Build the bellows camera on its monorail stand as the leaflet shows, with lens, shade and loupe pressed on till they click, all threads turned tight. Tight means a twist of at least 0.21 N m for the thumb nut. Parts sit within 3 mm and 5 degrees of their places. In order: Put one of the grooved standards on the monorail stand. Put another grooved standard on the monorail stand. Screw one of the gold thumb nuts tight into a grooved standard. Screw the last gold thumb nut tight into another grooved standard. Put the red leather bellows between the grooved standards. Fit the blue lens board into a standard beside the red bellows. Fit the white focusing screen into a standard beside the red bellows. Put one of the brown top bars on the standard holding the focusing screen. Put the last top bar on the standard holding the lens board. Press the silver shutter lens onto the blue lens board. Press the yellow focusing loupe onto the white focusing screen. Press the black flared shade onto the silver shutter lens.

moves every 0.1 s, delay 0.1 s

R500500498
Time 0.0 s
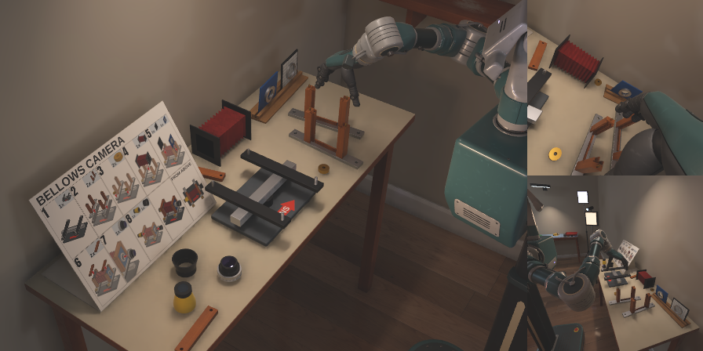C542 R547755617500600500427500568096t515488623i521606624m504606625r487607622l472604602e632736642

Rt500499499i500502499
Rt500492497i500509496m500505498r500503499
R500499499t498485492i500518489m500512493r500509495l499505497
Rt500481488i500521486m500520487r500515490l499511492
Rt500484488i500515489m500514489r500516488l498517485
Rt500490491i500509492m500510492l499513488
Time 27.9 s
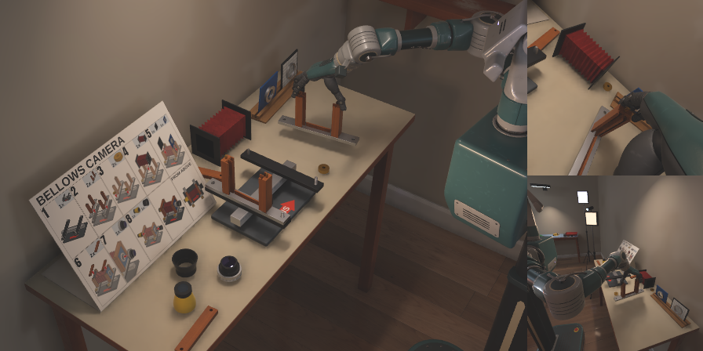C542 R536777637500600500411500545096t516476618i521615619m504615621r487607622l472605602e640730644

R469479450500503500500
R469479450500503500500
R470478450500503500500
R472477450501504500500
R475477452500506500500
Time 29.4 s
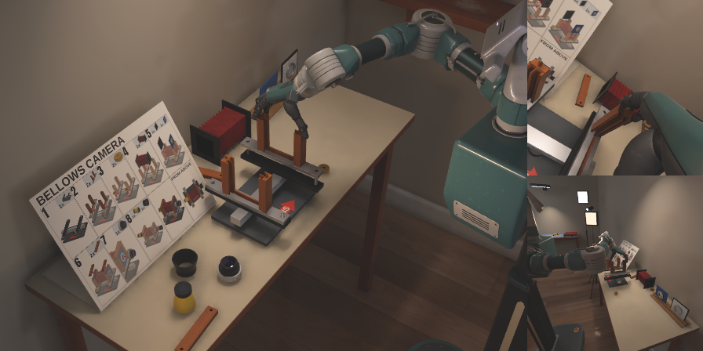C542 R511763594499600500418500557096t516476617i521615619m505615621r487607622l472605602e601720628

R502504498500501501500t498515504
R501505498
R500505499
R500505498
R500505498i499478507m500489502
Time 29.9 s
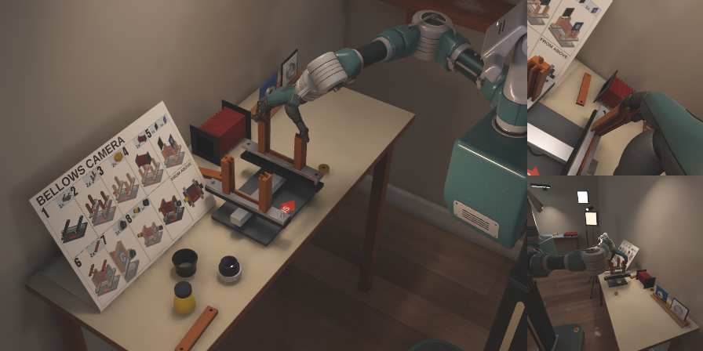C542 R512765593498600499418499558096t516477618i521615619m505615621r487607622l472605602e601722629

R500505498
R500505499
R501505499
R501505499
R500505499
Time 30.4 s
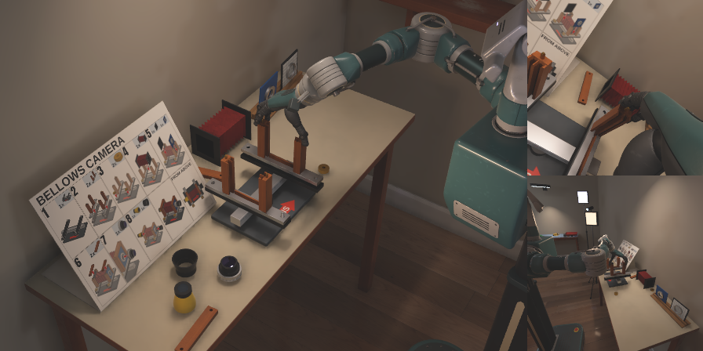C542 R512768593498600499418499558096t516477618i521615619m504615621r487607622l472605602e601723629

R500506499
R500505498t497513504i499477507
R500504498
hold
hold
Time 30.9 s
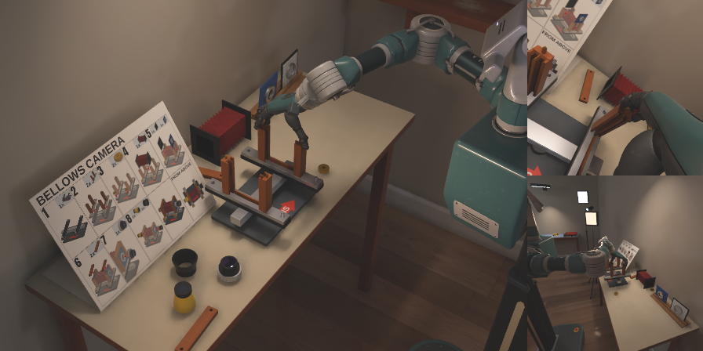C542 R512771593498600499418499558096t516476617i521615619m504615621r487607622l472605602e601724629

R500499499
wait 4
R500500498t500509504i499486505m500493502
Rt500501500i500498501m500499500
Rt500500499i500501499m500501499r500501500l500501499
Rt500499499i500502499m500502499r500502499l500502499
Rt499498499i500501499m500502499r500503498l500503498
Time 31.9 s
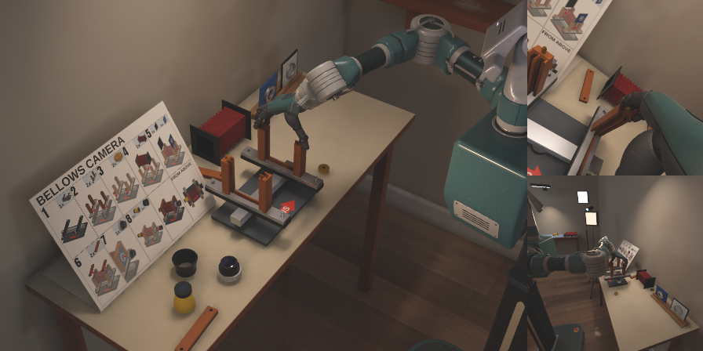C542 R512771593498600499418499558096t516475617i521617618m504617621r487607621l472605602e601724629

Rt499497498i500501499m500502498r500503498l500503498
Rt499495496i500506495m500506495r500510494l500507494
Rt498492492i500510491m500509492r500514490l499513489
Rt500494494i500509492m500509492r500517488l498516485
hold
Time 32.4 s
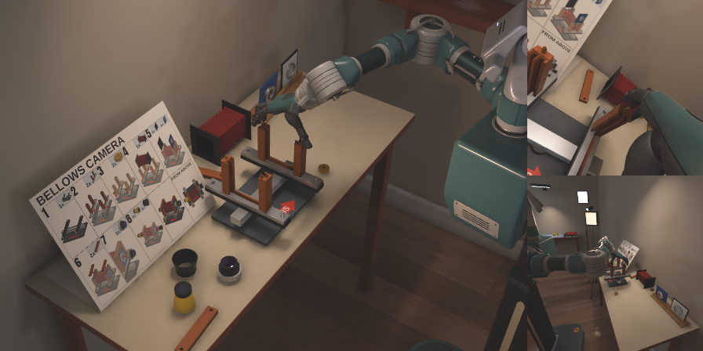C542 R512771593498600499418499558096t514467610i521625611m504625614r487621613l472614595e601724629

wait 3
Ri500499500
hold
hold
R501491499
R501482499
R501475499
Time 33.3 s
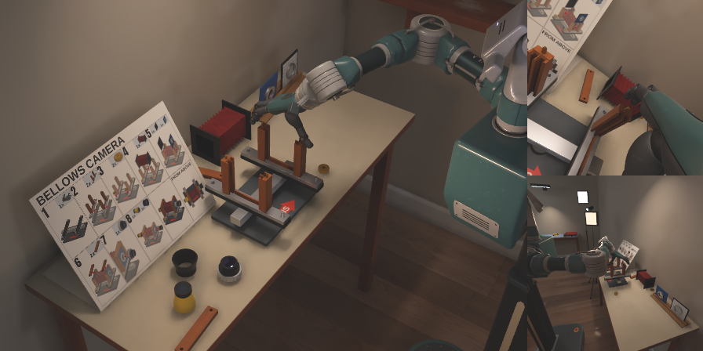C542 R512770593498600499418499558096t515465608i522627609m504628610r487629607l470622587e601724629

R501477498
R500485498
R500494498
hold
hold
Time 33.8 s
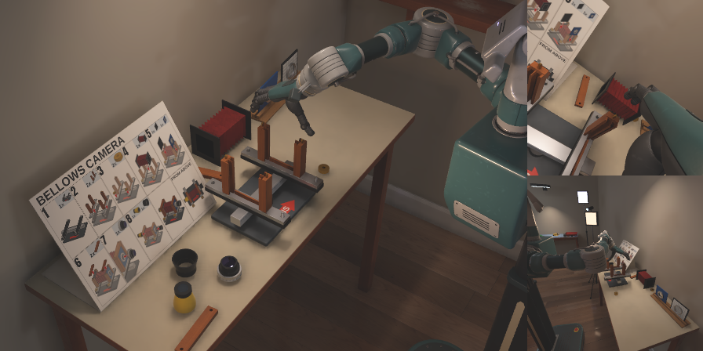C542 R512761593498600499418499558096t515465608i522627609m504628610r487629607l470622587e601719628

Rt500501500i500499501
Rt501505505i500495506m500497503r500492504l499501499
Rt503511509i501487511m501490508r500459509l501481514
Rt501517512i502484512m502487511r501421486l505443515
Rt500517510i502485509m502486510r502426463l509422487
Rt501512506i501490505m501487507r504459456l507442459
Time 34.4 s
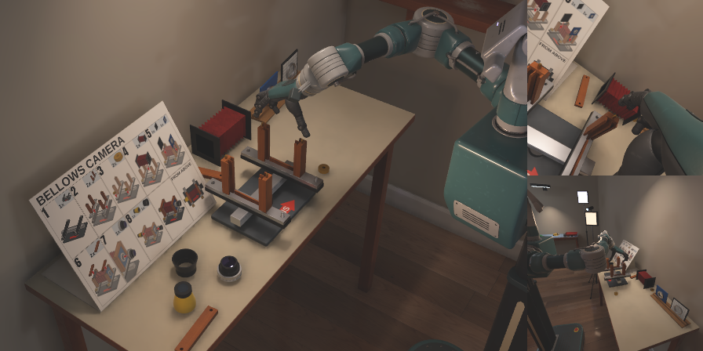C542 R512761593498600500418499558096t517476617i523616619m505620618r486581614l472597603e601719629

Rt500506502m500491504l505476460
Rt499502501l501497480
hold
Rr500500498
Rr500500498l500500499
Rr500500498
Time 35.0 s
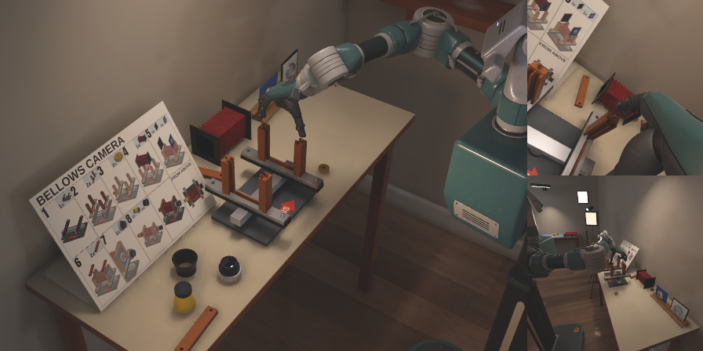C542 R512761593498600500418499558096t515488623i524606624m506607625r490540569l479539560e601719628

Rr500500498
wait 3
R506500504t500509501i500491501m500495500
R513501510499501501500t500514501i500485501m500490500
R523503519499504501500t500515501i500485501m500488500
R531509523498508502500t499512500i500487500m500488500
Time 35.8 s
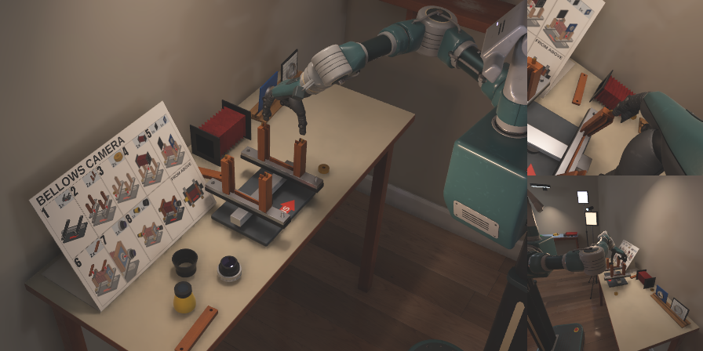C542 R515762596497600499419499559083t515499624i523594625m506599625r490540567l478539560e604720630

R535522521497515503500t500513500i500487500m500488500
R535536514495520504500t500513500i500488500m500488500
R531546509495521504500t500506500i500495500m500488500
R527551508496518503500t500503500i500496500m500495500
R525552510497515503500t500502500i500498500m500495500
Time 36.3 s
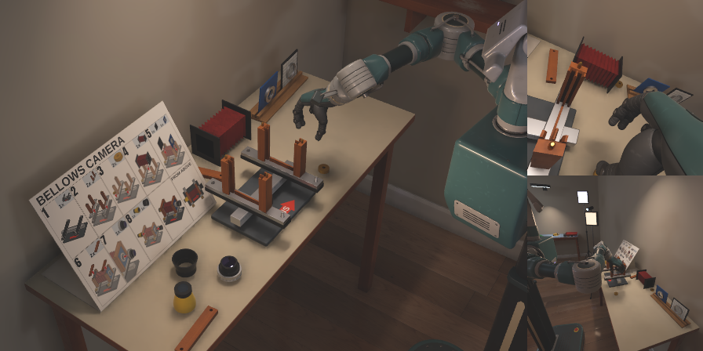C542 R531777605490599494439499579049t515515624i523578625m506580625r490540567l478539560e618728638

R523551512498513502500i500498500m500499500r500500499
R522547514499511502500t501511499i500494500m500494499r500500497l501501498
R519542512499508502500t500502500i500499500m500499500r500500499l501500500
R515532509499506502500t500498500i500501500m500499500
R510522506i500503500r500500501l500500501
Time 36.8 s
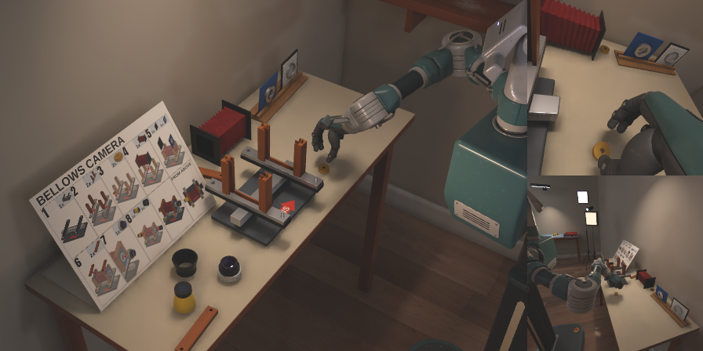C542 R542801611485599492455500589039t516521624i523574625m506576625r490540565l479539559e627742640

R504510502500502500500
R501503500
hold
hold
R499508499t500502500i500498500m500498500
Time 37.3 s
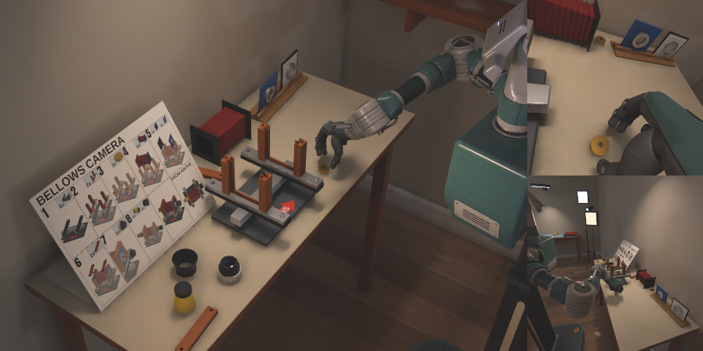C542 R543805613484598492457500590044t515517624i523576625m506576625r490540566l479539560e630745640

R497516499t500505500
R496521498t500502500
R496519498t500505500i500498500m500498500
R498512498t500499500i501500500m500500501
R499504498i500501500
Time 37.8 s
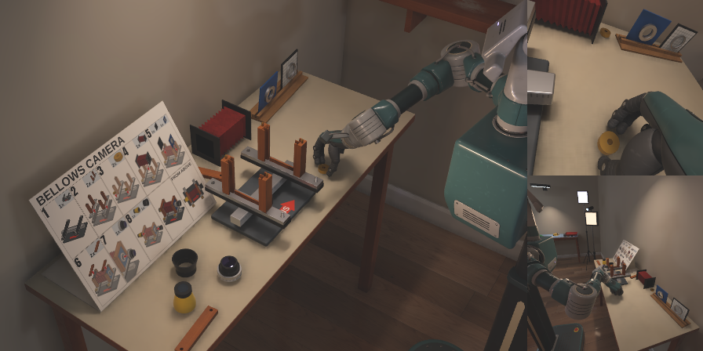C542 R542813613484598492457500590037t515521624i523573625m506574625r490540566l479539560e629748639

Ri500501500m500501500
hold
hold
R500500499
hold
R500500500
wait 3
Rt500505500i500495500m500496500
hold
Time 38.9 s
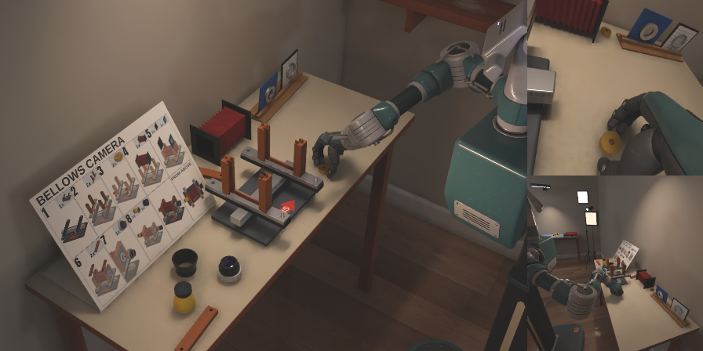C542 R542813613484598492457500590040t515519624i524574625m506574625r490540566l479539560e628749639

Rt500505500i500495500m500496500
Rt500504500i500495500m500496500
R500500498t500504500i500495500m500496500
Rt500504500i500495500m500496500
Rt500499500i500500499m500496501
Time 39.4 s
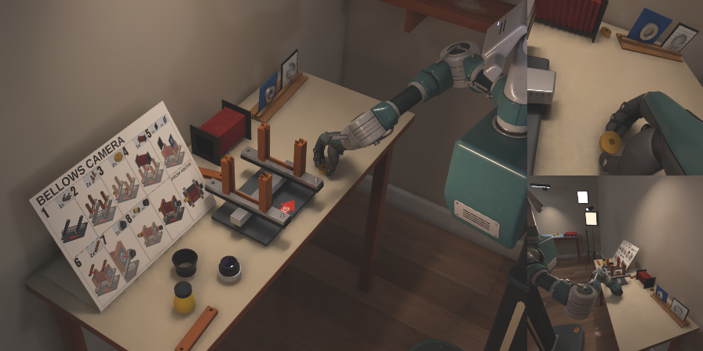C542 R542813613484598493457500590026t515526625i524567626m506567625r490540566l479539560e628749639

Ri500501500m500496501
Rm500495500
Rt500504499i500499500m500499499
Rt500511498i499496499m500498498r500500498l500500499
Rt501516496i499494498m500496498r500500497l501500497
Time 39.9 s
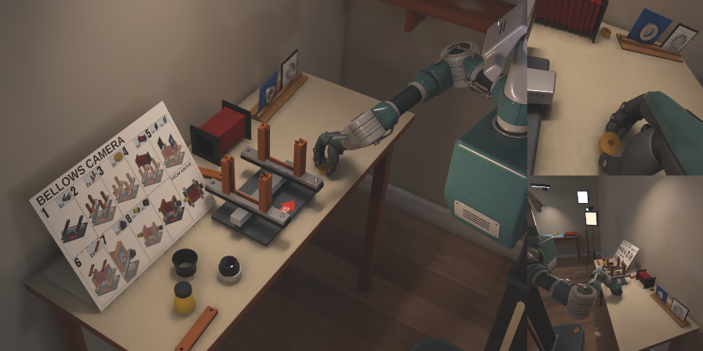C542 R542813613484598493457500590025t515525624i524567625m506564625r490540566l479539560e628749639

Rt500511498i499496499m500496499
Rt500509498m500495499r500500497l501501497
Rr500500497
Rl500500498
Rr500500497l500500498
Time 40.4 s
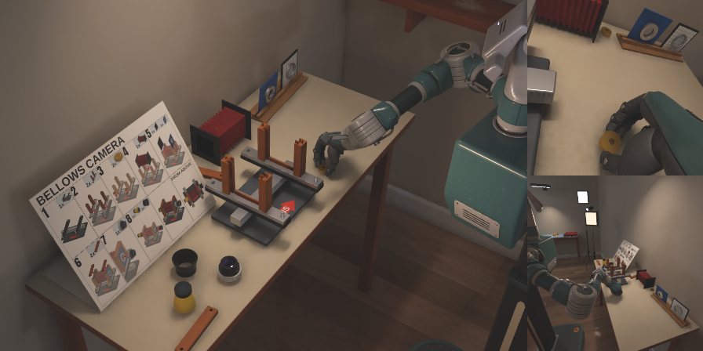C542 R542813613484598493457500590023t515527624i523566625m506564625r490540561l479540555e628749639

hold
Rr500501497l500501498e496487502
Re489474502
Re485463502
Rr500501498l500501498e484462500
Re482462497
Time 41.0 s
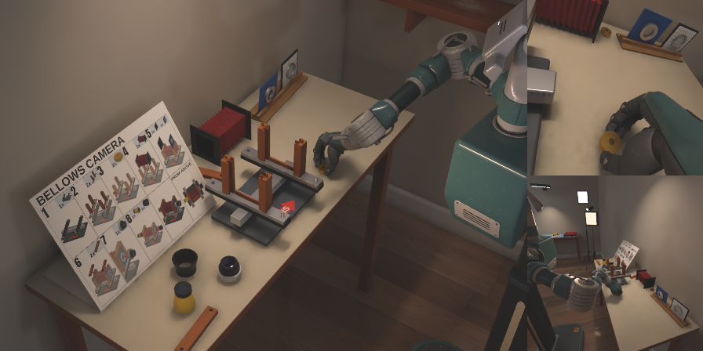C542 R542813613484598493457500590023t515527624i523566625m506564625r490541558l478541552e625740640

hold
R499499498r500502499
hold
hold
R500499499
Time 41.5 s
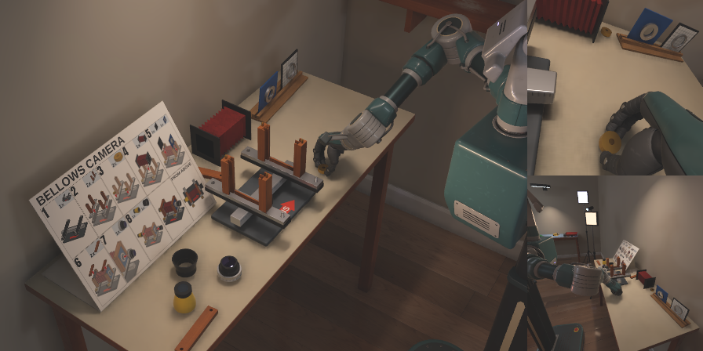C542 R542813613484598493457500590023t515527624i523566625m506565625r490543556l478542551e620730639

hold
hold
R500491499
R500481498500502500500
R500467492500507500500
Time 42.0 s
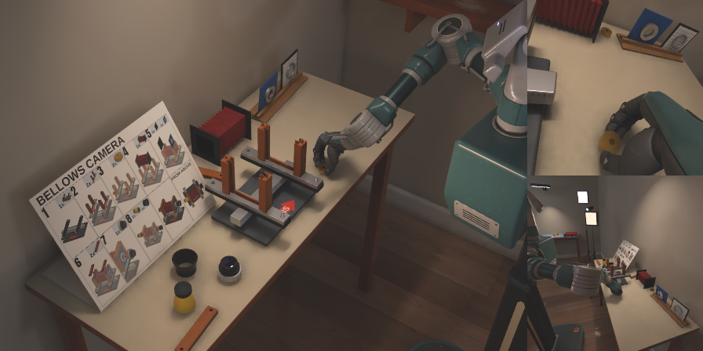C542 R542812613484598492457500590023t515527624i523566625m506565625r490543556l478542551e620730639

R501460483500514500500
R502455472501523500500
R504457464501530500500t500511497i500494498m500494497
R514468465500534500500t500513497m500493497e462484478
R526483471500535500500e469477479
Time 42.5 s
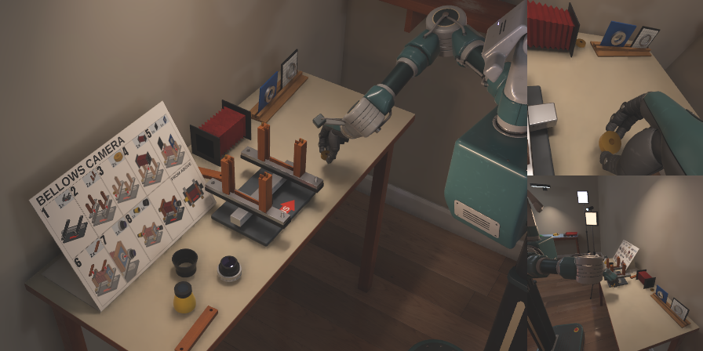C542 R542795606483598497480500598023t515527624i523566625m506565625r490543556l478542551e612723635

R541502481500534500500e480477484
R550517489500532499500e488480489
R555530497500529499500e496493496
R554534501500525499500e503509504
R551535503500521499500
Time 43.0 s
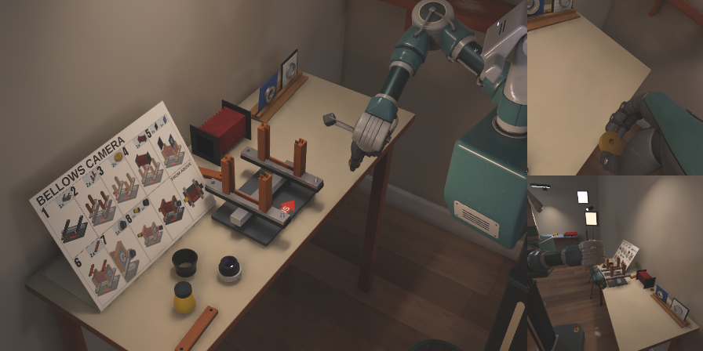C542 R562795596483598507540500592022t515527624i524565625m506564625r490543556l478542551e602714628

R546532503500517499500
R535526502500513499500
R524517501500509500500
R512508500t501512497i499496499m499494498
Rt501509498i499497500m499496499
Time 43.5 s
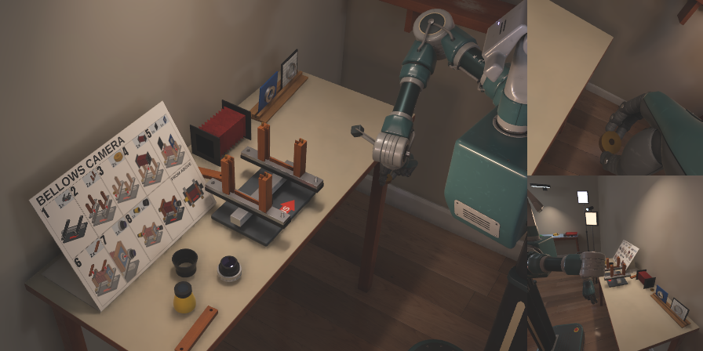C542 R582810598486598511563500577022t515527624i524565625m506564625r490543556l478542551e607724632

R500500499500500499500
hold
hold
R500498498
R500495498e500495500
